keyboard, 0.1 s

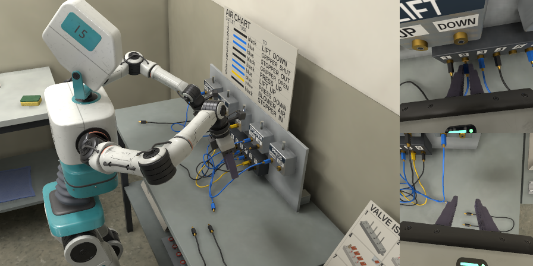R 117 930 1268, 27 96 7, 26 0 -97, 45. L 89 1084 1771, 45 87 19, 39 0 -92, 13. Base. Camera 2010, 0 52 85, 100 -1 0

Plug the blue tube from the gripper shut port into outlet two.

L> d3 w1 x12
